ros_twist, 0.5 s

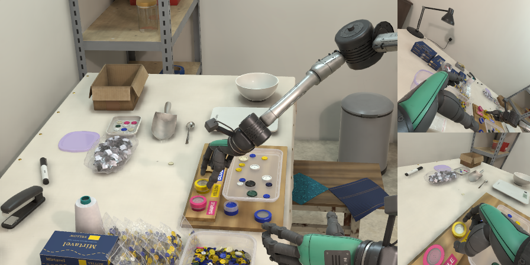R 591 -391 66, 42 12 -90, 23 -97 -2, 32, tips 15 14 124, 15 79 125, 7 43 71, -10 40 61, -22 39 56. L 436 117 274, 22 -96 -18, -97 -23 3, 96, tips 15 12 123, 21 -106 124, 4 -106 125, -13 -107 122, -28 -104 102. Camera 596 999 912, 1 -89 -46, -100 1 -4

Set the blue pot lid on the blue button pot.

right_twist: {linear: {x: -0.157, y: 0.128, z: 0.007}, angular: {x: -0.04, y: 0.08, z: 0.23}}
right_gripper: {position: 0.033}
right_thumb: {thumb_x: 0.000, thumb_y: 0.000, thumb_z: 0.000}
right_index: {index_x: 0.000, index_y: 0.000, index_z: 0.000}
right_middle: {middle_x: 0.000, middle_y: 0.000, middle_z: 0.002}
right_ring: {ring_x: 0.000, ring_y: 0.001, ring_z: 0.005}
right_little: {little_x: -0.001, little_y: 0.000, little_z: 0.005}
left_twist: {linear: {x: 0.000, y: 0.000, z: 0.000}, angular: {x: 0.00, y: 0.00, z: 0.00}}
left_gripper: {position: 0.096}
left_thumb: {thumb_x: 0.000, thumb_y: 0.000, thumb_z: 0.000}
left_index: {index_x: 0.000, index_y: 0.000, index_z: 0.000}
left_middle: {middle_x: 0.000, middle_y: 0.000, middle_z: 0.000}
left_ring: {ring_x: 0.000, ring_y: 0.000, ring_z: 0.000}
left_little: {little_x: 0.000, little_y: 0.000, little_z: 0.000}
